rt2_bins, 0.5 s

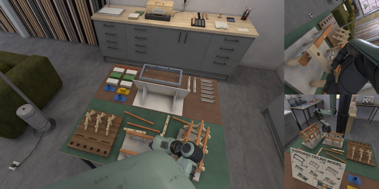R 242 317 138, 20 34 -92, -84 54 2, 4, tips 22 39 129, 24 71 130, 8 54 76, -14 51 68. Base. Head 72 50. Camera 54 73 948, 20 61 -76, 95 -31 0

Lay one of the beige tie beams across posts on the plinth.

0 128 128 126 128 129 128 255 127 126 129 127 129 128 128 128 130 128 128 129 128 128 128 128 128
